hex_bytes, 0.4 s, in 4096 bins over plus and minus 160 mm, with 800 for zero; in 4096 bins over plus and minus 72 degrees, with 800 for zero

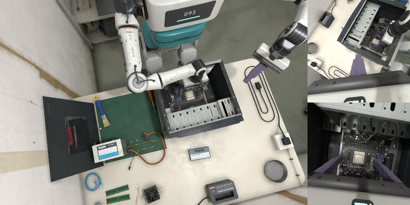R 214 1031 298, 5 98 -19, -97 0 -25, 128. L 432 801 294, -27 91 -32, -76 0 65, 0. Base. Camera 1802, -1 97 22, 100 1 0

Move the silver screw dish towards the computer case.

80B8027EC80080080000C800800800800800800FF1800800800
